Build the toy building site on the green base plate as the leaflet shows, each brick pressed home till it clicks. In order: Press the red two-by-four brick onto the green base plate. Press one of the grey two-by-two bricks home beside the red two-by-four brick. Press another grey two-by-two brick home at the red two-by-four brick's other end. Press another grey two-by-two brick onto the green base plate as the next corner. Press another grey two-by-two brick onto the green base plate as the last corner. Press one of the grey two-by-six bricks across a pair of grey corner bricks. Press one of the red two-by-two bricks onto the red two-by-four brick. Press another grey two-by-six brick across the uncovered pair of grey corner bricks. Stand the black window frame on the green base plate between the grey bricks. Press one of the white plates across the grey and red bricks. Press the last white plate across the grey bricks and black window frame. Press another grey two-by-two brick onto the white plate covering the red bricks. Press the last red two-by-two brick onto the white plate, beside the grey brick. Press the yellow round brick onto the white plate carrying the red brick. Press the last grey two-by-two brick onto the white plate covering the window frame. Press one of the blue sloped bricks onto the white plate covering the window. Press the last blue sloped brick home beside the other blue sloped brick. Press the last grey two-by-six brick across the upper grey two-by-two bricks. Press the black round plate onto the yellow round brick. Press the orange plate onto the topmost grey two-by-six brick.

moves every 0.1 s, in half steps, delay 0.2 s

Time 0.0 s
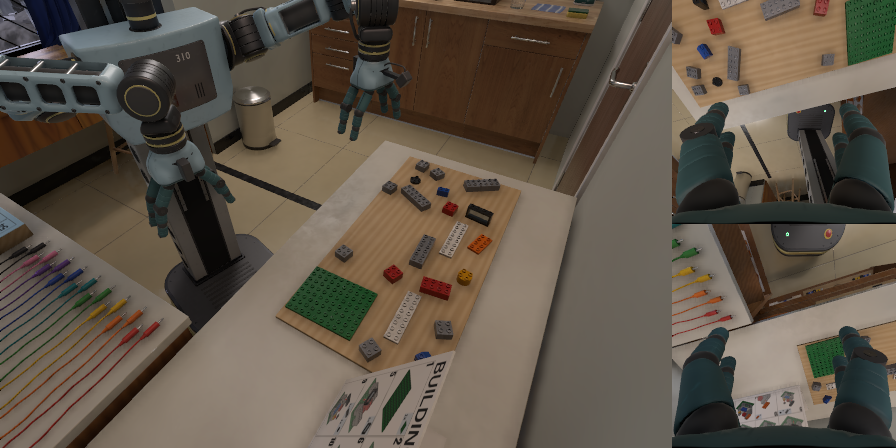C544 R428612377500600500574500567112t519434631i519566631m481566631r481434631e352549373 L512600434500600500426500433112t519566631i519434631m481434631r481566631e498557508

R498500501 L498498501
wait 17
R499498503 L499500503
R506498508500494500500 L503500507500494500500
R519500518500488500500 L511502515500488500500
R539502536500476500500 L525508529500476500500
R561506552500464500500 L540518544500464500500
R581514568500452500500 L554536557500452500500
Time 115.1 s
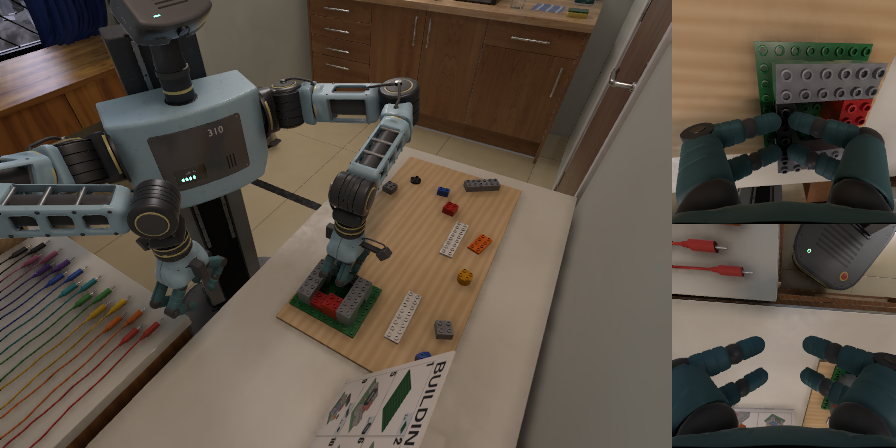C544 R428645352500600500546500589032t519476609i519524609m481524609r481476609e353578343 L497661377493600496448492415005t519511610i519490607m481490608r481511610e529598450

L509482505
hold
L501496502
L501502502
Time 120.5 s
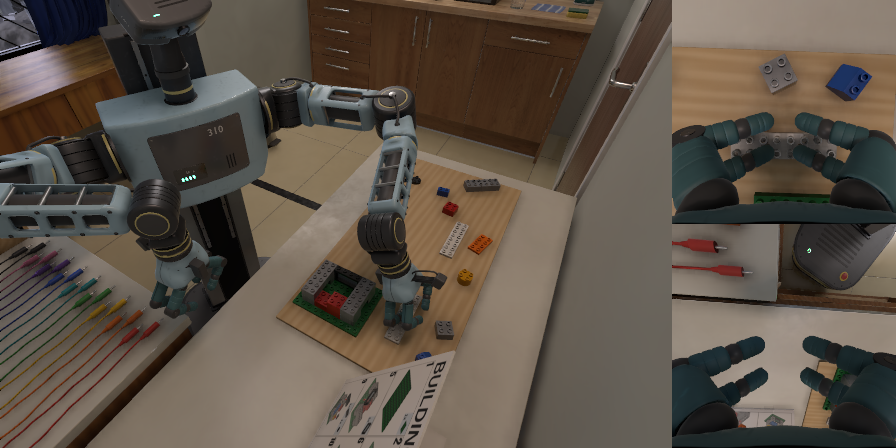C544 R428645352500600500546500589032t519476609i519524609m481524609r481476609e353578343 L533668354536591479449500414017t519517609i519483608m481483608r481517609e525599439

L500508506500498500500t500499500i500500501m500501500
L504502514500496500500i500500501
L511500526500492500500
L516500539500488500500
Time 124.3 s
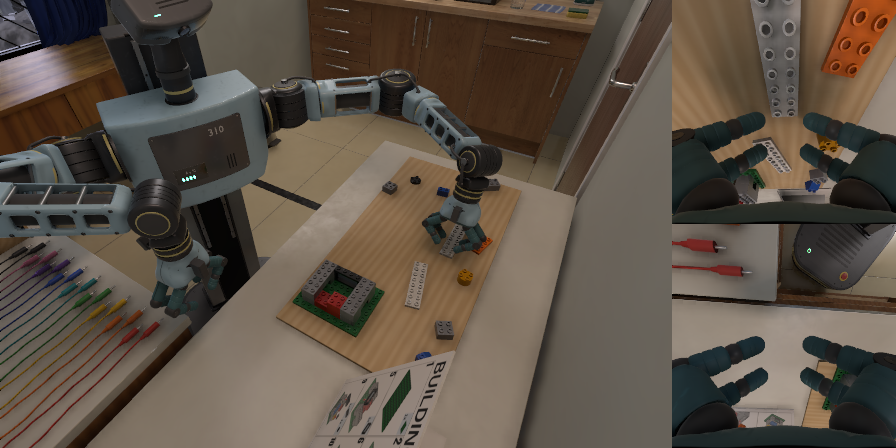C544 R428645352500600500546500589032t519476609i519524609m481524609r481476609e353578343 L559665401484596475583500444032t519524609i519476609m481476609r481524609e530605481

hold
hold
hold
hold
hold
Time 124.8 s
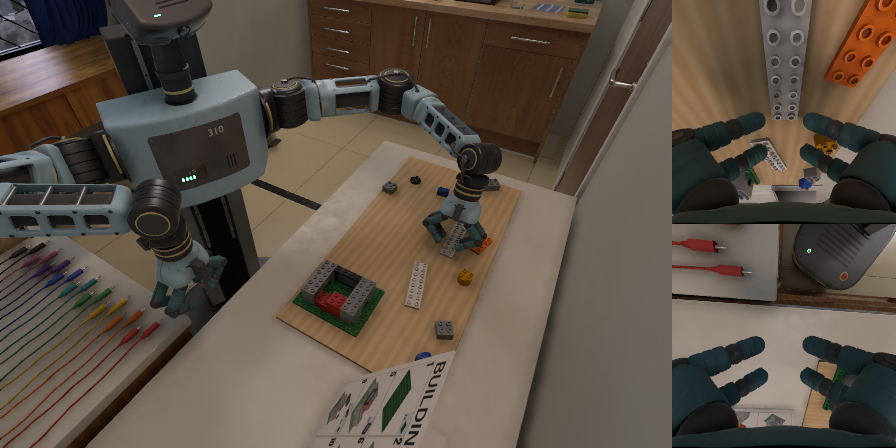C544 R428645352500600500546500589032t519476609i519524609m481524609r481476609e353578343 L559665401483595474584500446032t519524609i519476609m481476609r481524609e530605482

L497498499
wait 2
L497506497500498500500
L497514497
L497524497
L497528499t500495500i500505500m500505500r500495500
L498526501
L498520501t500495500i500505500r500495500
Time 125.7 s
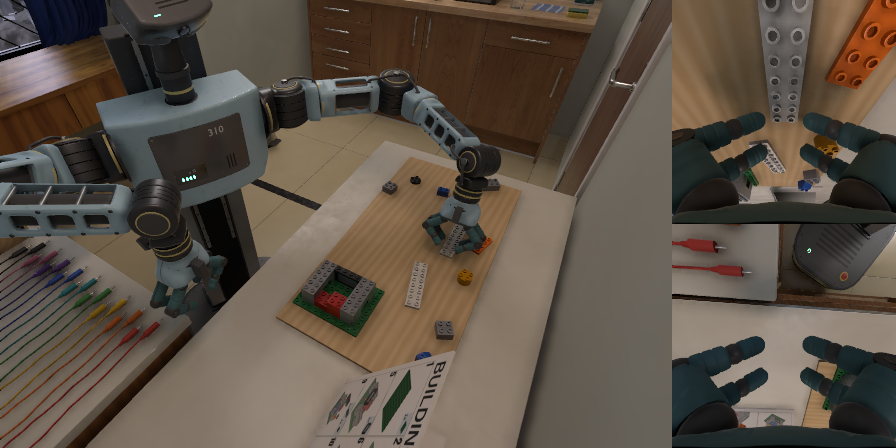C544 R428645352500600500546500589032t519476609i519524609m481524609r481476609e353578343 L559668400483595474585500447032t519524609i519476609m481476609r481524609e530606481

L498514501t500495500i500505500m500505500r500495500
Lt500495500i500505500m500505500r500495500
L498504501t500495500i500505500m500505500r500495500
Lt500500499i500501500m500505501r500495500
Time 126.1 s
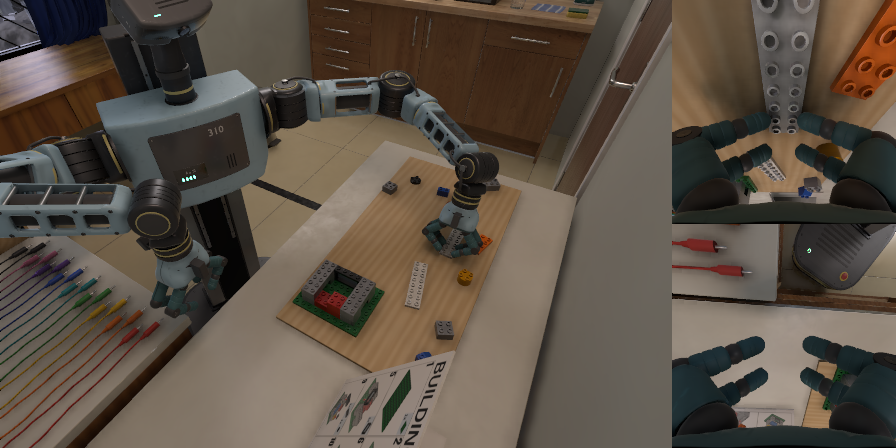C544 R428645352500600500546500589032t519476609i519524609m481524609r481476609e353578343 L559671400483595474585500447020t519518609i519482609m481482609r481518609e530607481

Lt500500499m500505500r500495500
Lm500505500r500496500
Lt500496499i500505498m500502498r500497498
L498502501t500493497i500509495m500505495r500495495
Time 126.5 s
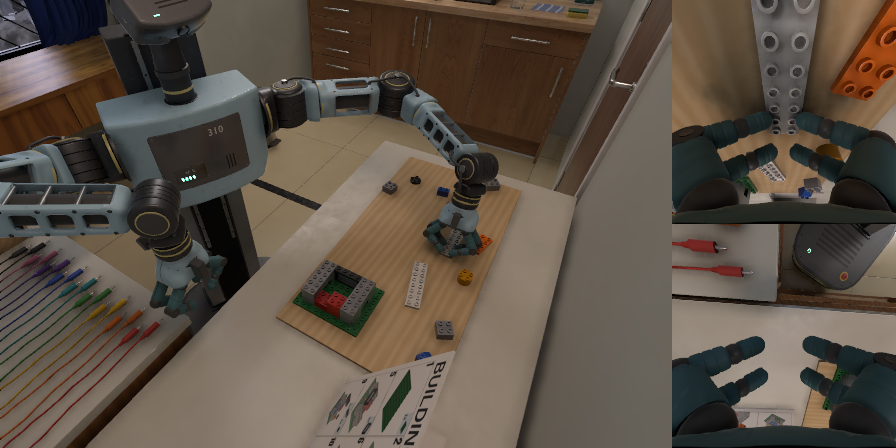C544 R428645352500600500546500589032t519476609i519524609m481524609r481476609e353578343 L559671400484595474585500447020t519518609i519482609m481488609r481512609e530607480

L498498501t500491495i500512493m500507493r500493493
L498492501m500506495r500494495
L496480502
L494470500498502501500m500502499r500498499
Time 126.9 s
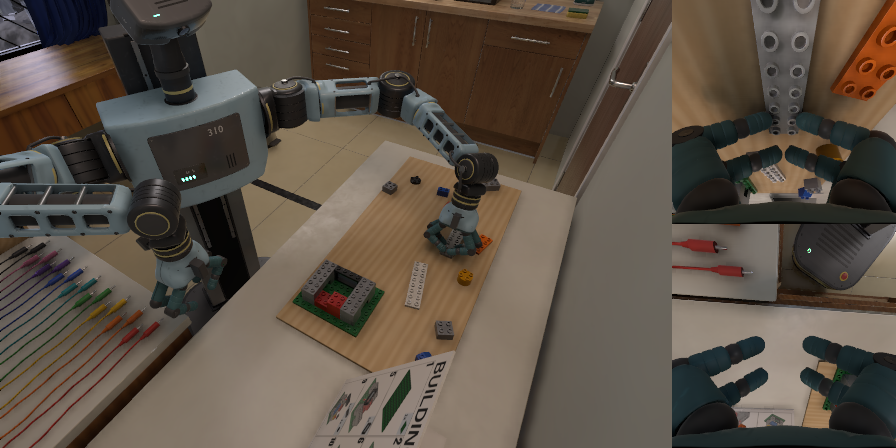C544 R428645352500600500546500589032t519476609i519524609m481524609r481476609e353578343 L559671400484595474585500447020t519518609i519482609m481493604r481507604e530607480

L480466504500510500500t500493496i500511493m500501500r500499500e497488508
L459470506500522500500t500495498i500508495m500498502r500502502e496488510
L428480511500540500500t500496498i500507496m500497502r500503502
L398488515500558500500
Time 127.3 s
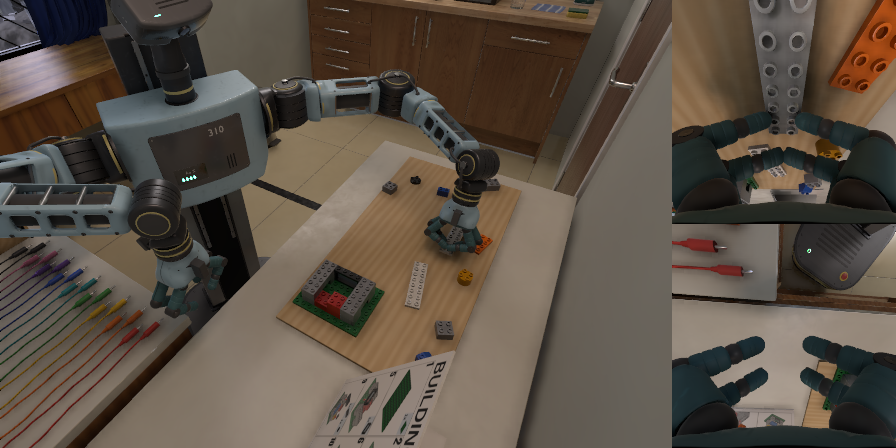C544 R428645352500600500546500589032t519476609i519524609m481524609r481476609e353577343 L558667401483595474583500445020t519517609i519481610m481493604r481506605e530605482

L371494519500574500500i500508496r500501501
L354498520500584500500t500495497i500509495m500501500r500499500
L355500522500584500500t500494497i500510494m500502499r500498499
L367506519501578502500t500493496i500511493m500503498r500497498
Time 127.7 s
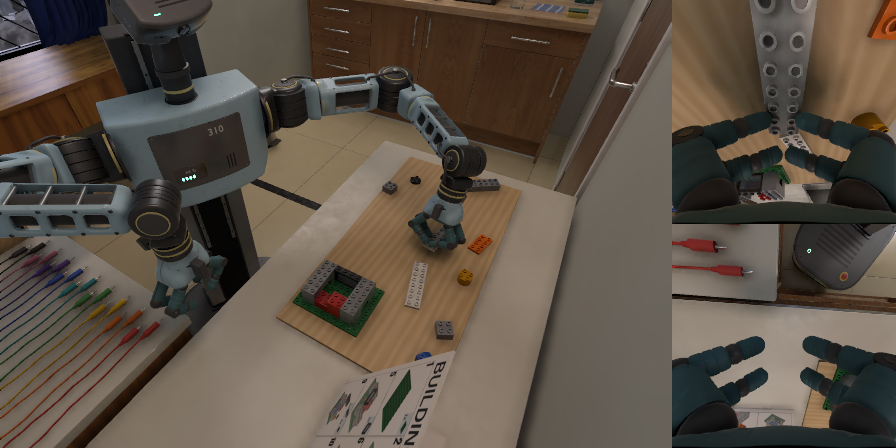C544 R428645352500600500546500589032t519476609i519524609m481524609r481476609e353578343 L543666403477595480564499423020t519517609i519481610m481491606r481509606e529605486

L394512516501562502500i500512492r500497497
L422518511501546502500t500492495i500513491m500503497r500496497
L453516507m500503498r500497498
Lt500493496i500512493m500501500r500499500
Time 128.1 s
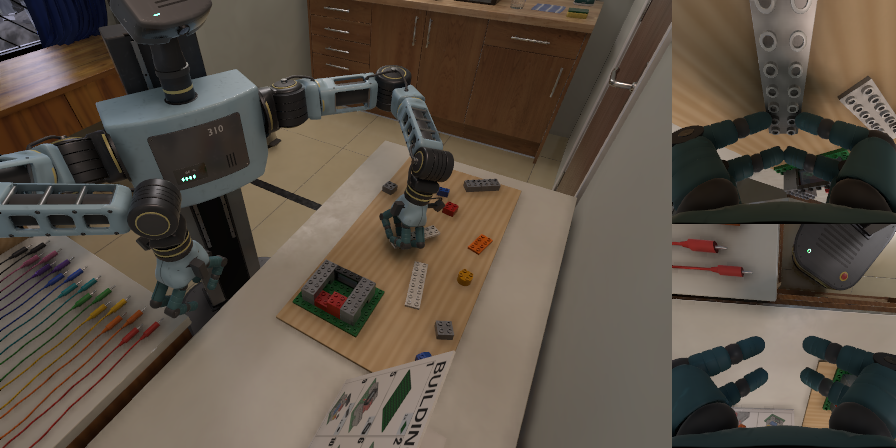C544 R428645352500600500546500589032t519476609i519524609m481524609r481476609e353578343 L524667406471595490531499405020t519517609i519481610m481493605r481507605e529606486

Lt500495498i500508495m500498502r500502502
Lt500496498i500507496m500497502r500503502
hold
hold
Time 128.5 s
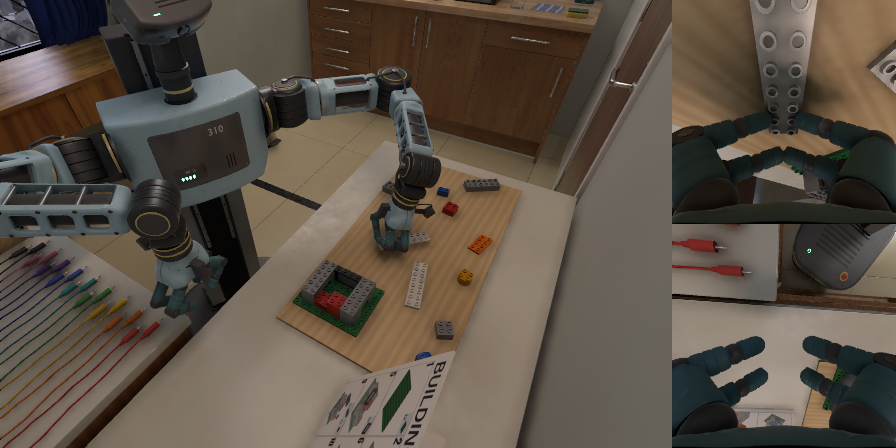C544 R428645352500600500546500589032t519476609i519524609m481524609r481476609e353578343 L520669406470595493523500403020t519517610i519481610m481492606r481507606e529606486

L499504503
L499510503500502500500
L500514504
L499514503t500497498i500506497
L498508501500500500500t500499499i500502499
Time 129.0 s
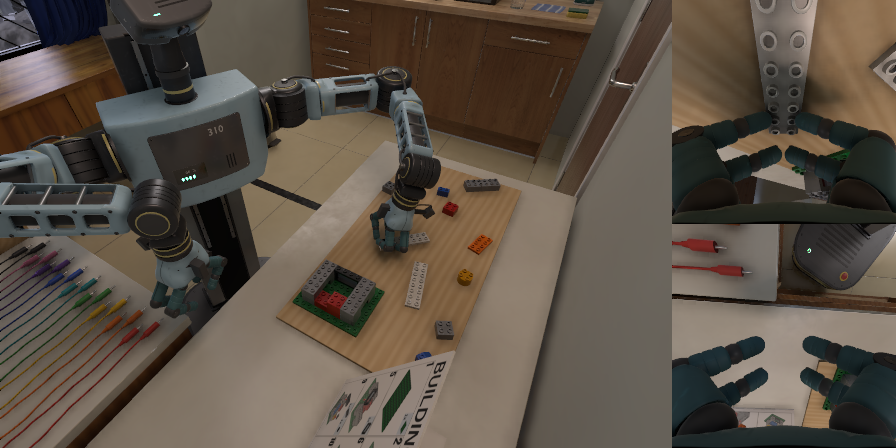C544 R428645352500600500546500589032t519476609i519524609m481524609r481476609e353578343 L520669406470595493522500403020t519517610i519481610m481490606r481509606e529606486

L498504501t500501500i500499500m500499500r500501500
Lt500504500i500496500m500497500r500503500
Lt500506500i500494500m500494500r500506500
Lt500506500i500491501m500488502r500513502
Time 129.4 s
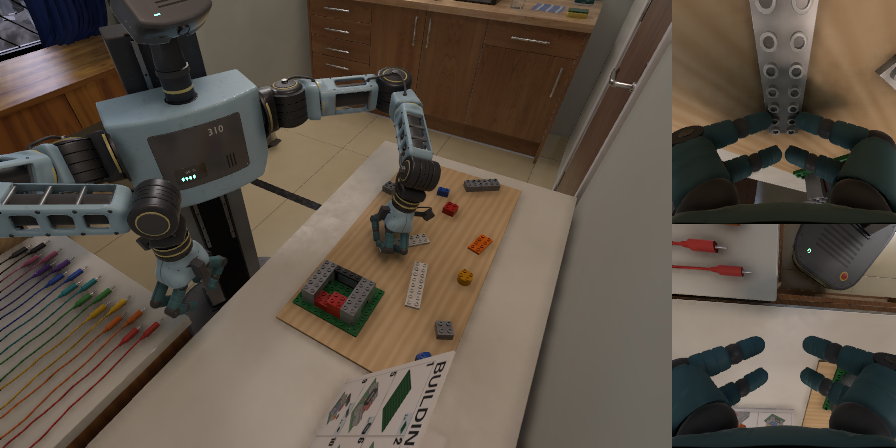C544 R428645352500600500546500589032t519476609i519524609m481524609r481476609e353578343 L520671407470595493522500402020t519518609i519481610m481490606r481509606e529606486

Li500496500m500489502r500512502
Li500499499m500491502r500509502
Lr500505501
hold
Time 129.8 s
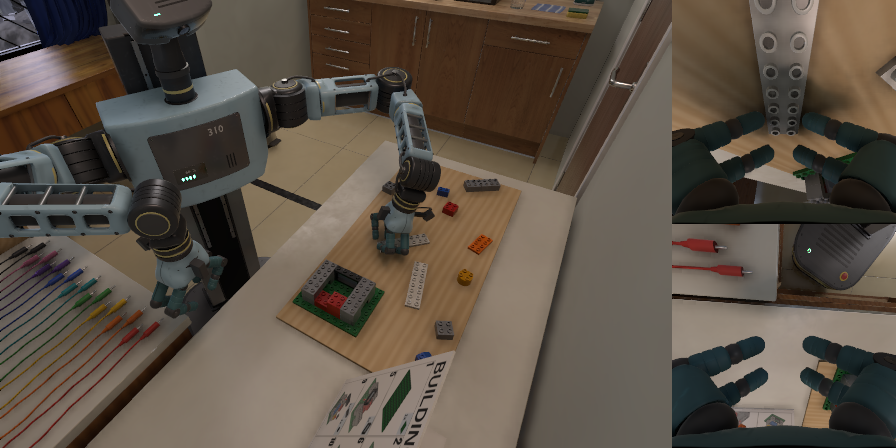C544 R428645352500600500546500589032t519476609i519524609m481524609r481476609e353578343 L520671407470595493522500402034t519524610i519474610m481480608r481520608e529606486

L498498501i500501500
L498492501
L498486501
L498478501
L503472501501500497500
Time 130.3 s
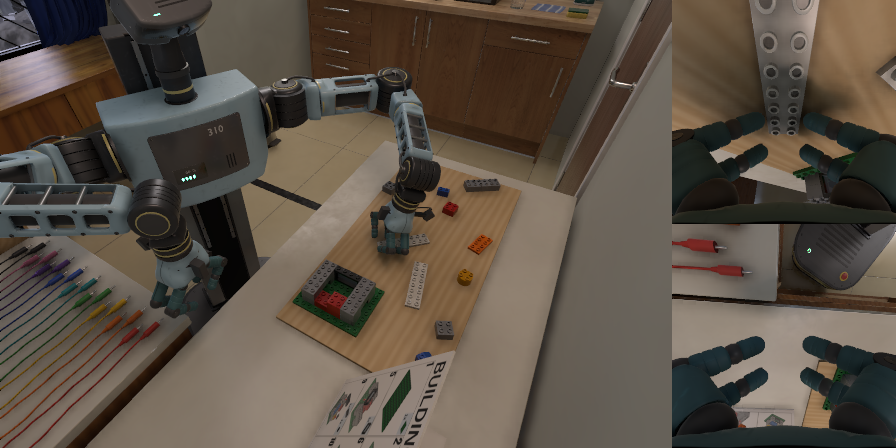C544 R428645352500600500546500589032t519476609i519524609m481524609r481476609e353578343 L520671407470595493522500402033t519524610i519476609m481476609r481524609e529606486

L515476505502500488500
L532484508506500478500
L551492513509500464500
L563496515511500454500
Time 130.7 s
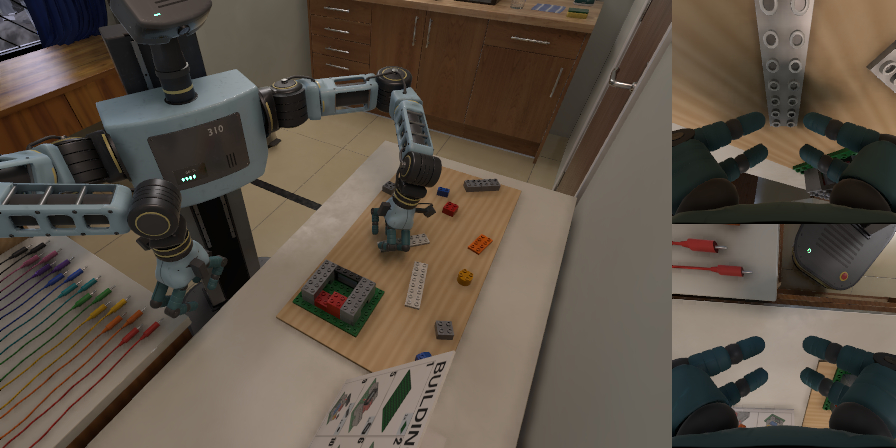C544 R428645352500600500546500589032t519476609i519524609m481524609r481476609e353578343 L522667407472596494522500402033t519524610i519476609m481476609r481524609e529606486

L560496514510500457500
L547496513507500465500
L529496507
L515498505504500488500
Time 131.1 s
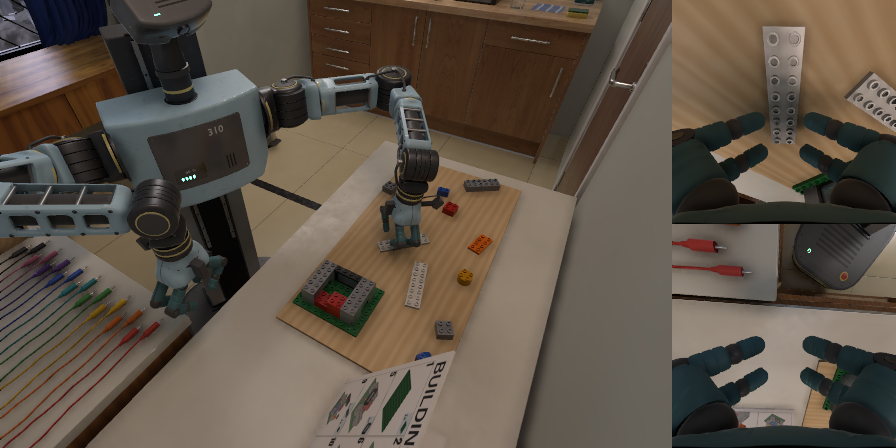C544 R428645352500600500546500589032t519476609i519524609m481524609r481476609e353578343 L531667409492600498522500402033t519524610i519476609m481476609r481524609e529605486

hold
L501500502501500497500
L498498501
hold
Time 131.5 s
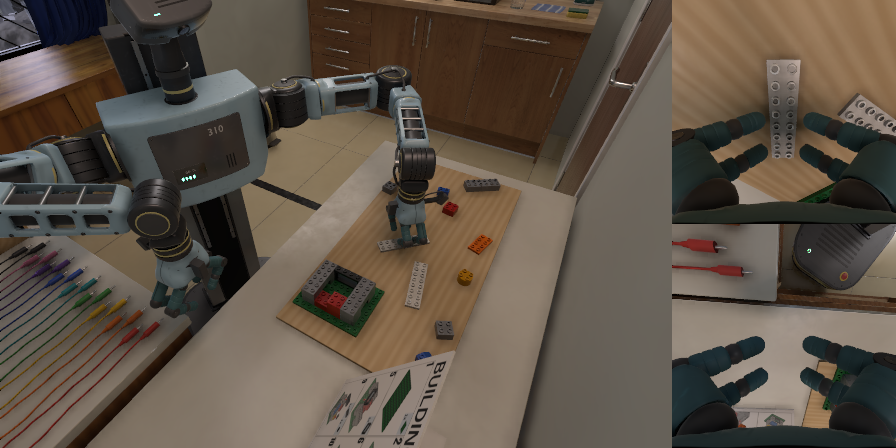C544 R428645352500600500546500589032t519476609i519524609m481524609r481476609e353578343 L534667410499600500522500402033t519524610i519476609m481476609r481524609e529605486

L498500501
L498508501
L499518503
L499526503
Re500500500 L499530503t500495500i500506500m500506501r500495501e500498496
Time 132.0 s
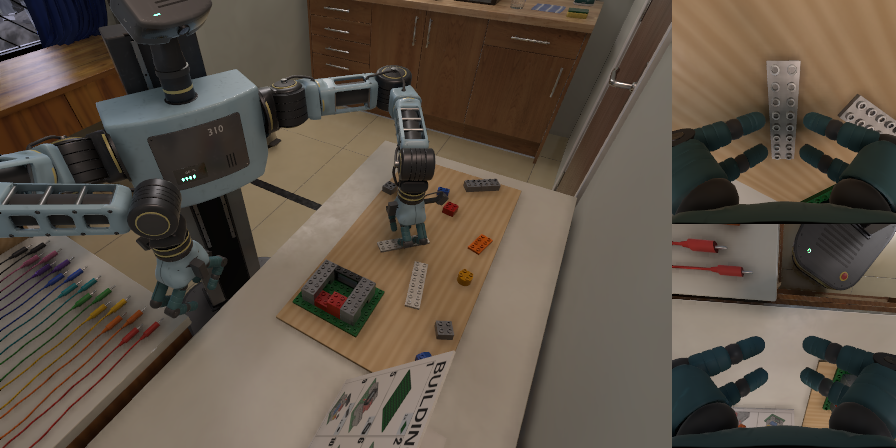C544 R428645352500600500546500589032t519476609i519524609m481524609r481476609e353578343 L534668410500600500522500402033t519524610i519476609m481476609r481524609e529605486

L499528503t500496499i500503499m500502500r500498500
L498522501t500497498i500506498m500505498r500495498
Lt500495500i500505500m500505500r500495500
L498508501
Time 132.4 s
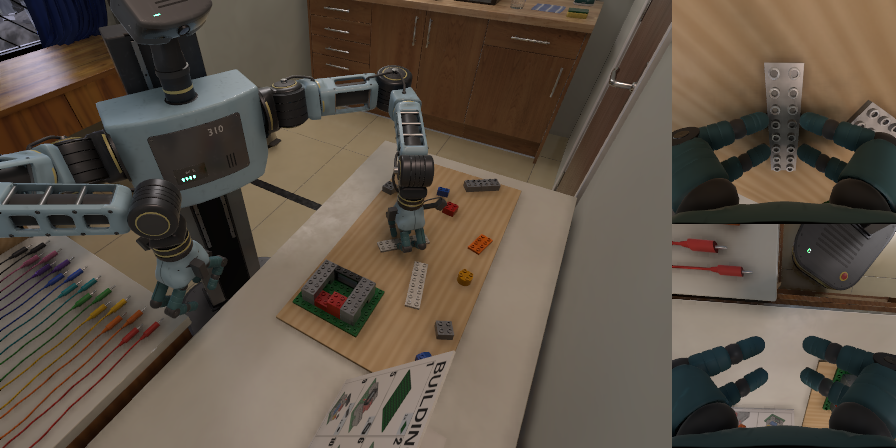C544 R428645352500600500546500589032t519476609i519524609m481524609r481476609e353578343 L534672410500600500522500402025t519521609i519480609m481479609r481521609e529605485

Lt500496501i500504501m500504501r500496501
Lt500497500i500501500m500501500r500499500
Lt500497498i500505497m500505497r500495497
L498504501t500494496i500509494m500509494r500491494
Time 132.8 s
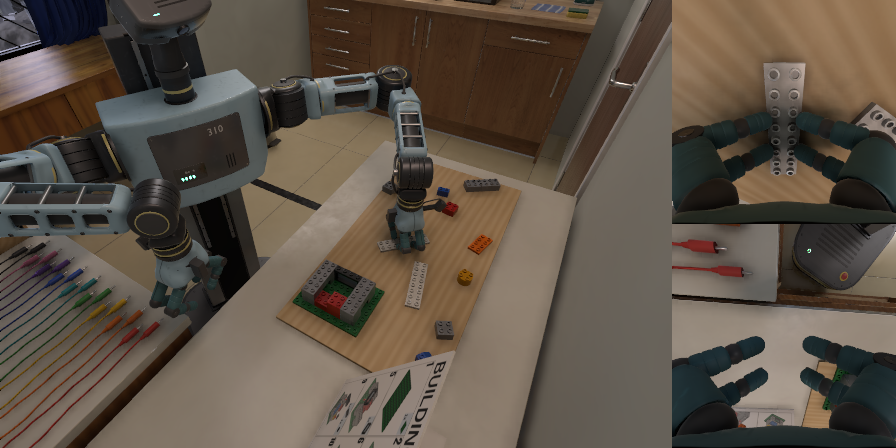C544 R428645352500600500546500589032t519476609i519524609m481524609r481476609e353578343 L534673410500600500522500402020t519518610i519482609m481482609r481518609e529605485

L498500501t500493494i500512492m500512492r500489492
L496494502t500493495r500489493
L496480500i500511493
L491458495499502498500m500511493
L478428479499510498500
L459408459500520500500
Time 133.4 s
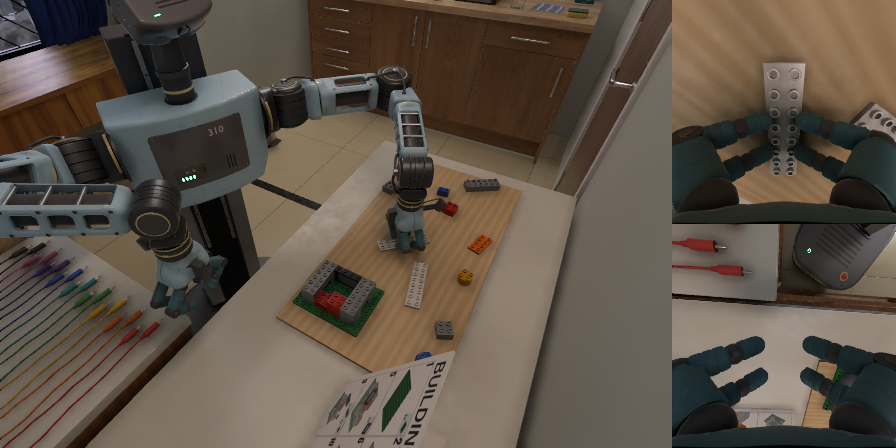C544 R428645352500600500546500589032t519476609i519524609m481524609r481476609e353578343 L534671410500600500522500402020t519518609i519482609m481482609r481518609e529605486

L430416427500534500500
L404436401500546500500
L383464382500556500500e508466369
L374482371500562500500
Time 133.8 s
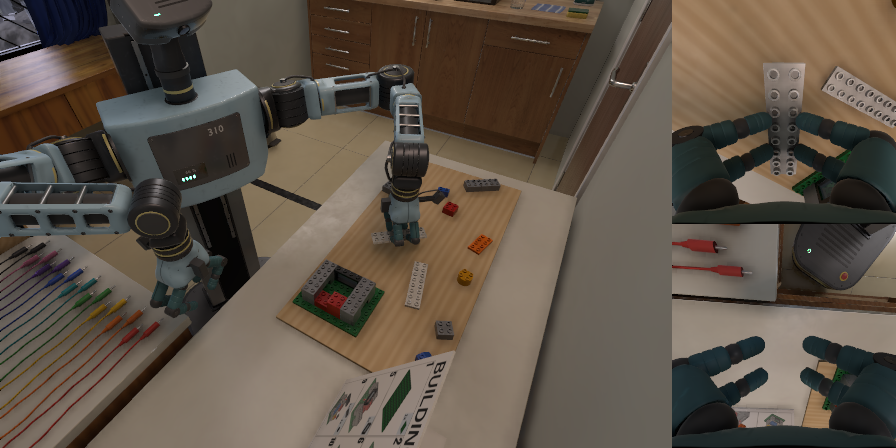C544 R428645352500600500546500589032t519476609i519524609m481524609r481476609e353578343 L526659401500600500508500400020t519518609i519482609m481482609r481518609e531602477

L368492367500564500500
L368498367500564500500
L372500371498562501500
L381502381498556501500
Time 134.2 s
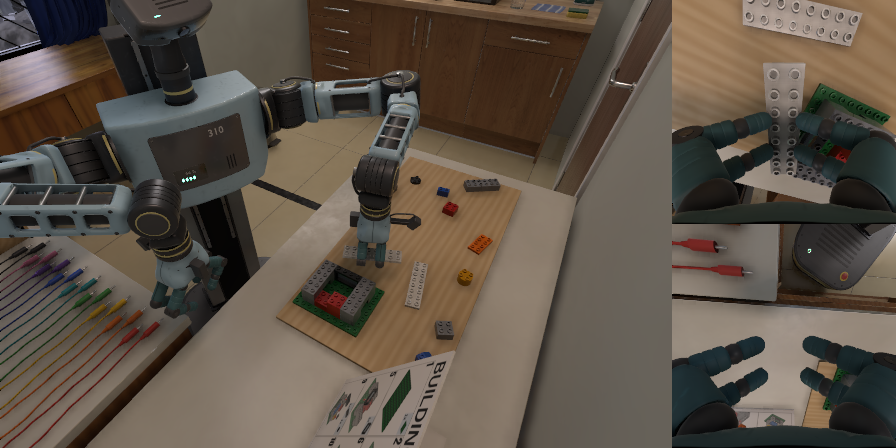C544 R428645352500600500546500589032t519476609i519524609m481524609r481476609e353578343 L507656381501600501476501403020t519518609i519482609m481482609r481518609e529597454

L403500404498546501500
L427502431498534501500
L457500460
L479500481
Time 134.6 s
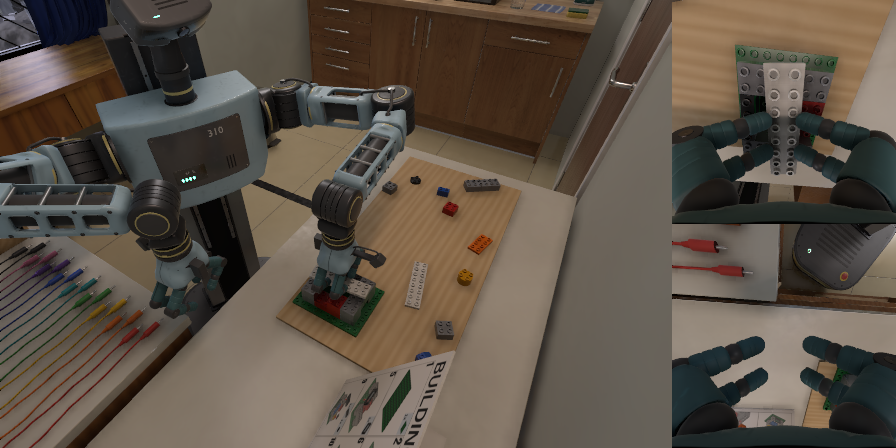C544 R428645352500600500546500589032t519476609i519524609m481524609r481476609e353578343 L492657365501600501452501412020t519518609i519482609m481482609r481518609e522597435

hold
hold
L498500501498500501500
hold
L501500502
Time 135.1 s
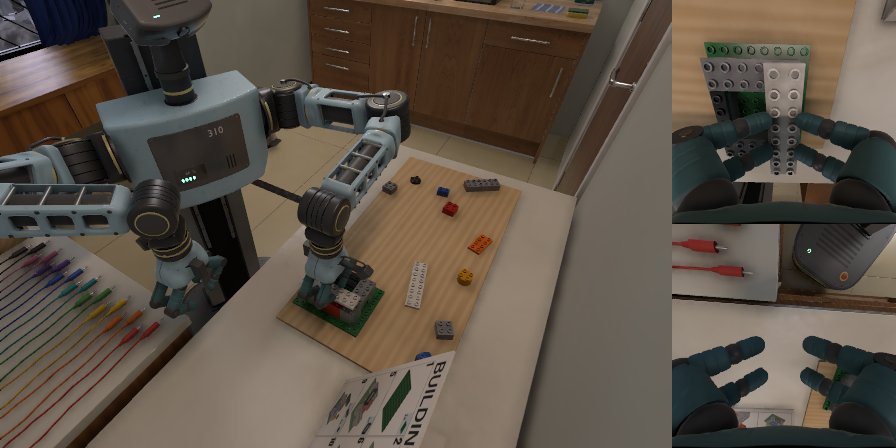C544 R428645352500600500546500589032t519476609i519524609m481524609r481476609e353578343 L489657363500600500448500415020t519518609i519482609m481482609r481518609e521597432

L502506504501502502500
L503512503
L503518503
L501518502
hold
